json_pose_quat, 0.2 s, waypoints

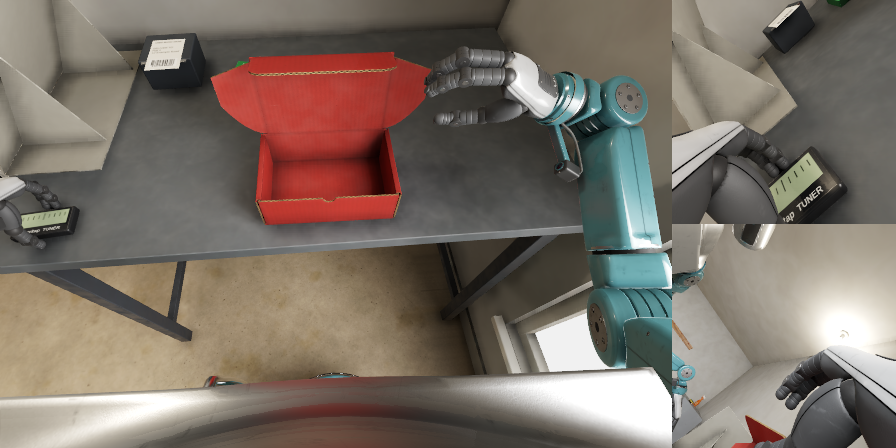R 470 -154 1087, 18 90 -40, -11 43 90, 47, tips 15 16 124, 21 78 125, 4 78 125. L 447 518 865, 0 0 -100, -99 -14 0, 71, tips 15 -3 124, 21 -88 125, 4 -90 125. Base. Camera 127 -3 1368, 50 -2 -86, -4 -100 0
{"right": {"position": [0.470, -0.154, 1.087], "rotation": [0.106, 0.005, 0.838, 0.536], "gripper": 0.047, "thumb": [0.015, 0.016, 0.124], "index": [0.021, 0.078, 0.125], "middle": [0.004, 0.078, 0.125]}, "left": {"position": [0.447, 0.518, 0.865], "rotation": [0.000, -0.756, 0.655, -0.001], "gripper": 0.071, "thumb": [0.015, -0.003, 0.124], "index": [0.021, -0.088, 0.125], "middle": [0.004, -0.090, 0.125]}, "base": [0.000, 0.000, 0.000]}

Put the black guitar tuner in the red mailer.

{"right": {"index": [0.021, 0.078, 0.126], "middle": [0.005, 0.077, 0.125]}, "left": {"position": [0.447, 0.518, 0.866], "gripper": 0.061, "thumb": [0.015, -0.008, 0.125], "index": [0.021, -0.084, 0.125], "middle": [0.004, -0.085, 0.125]}}
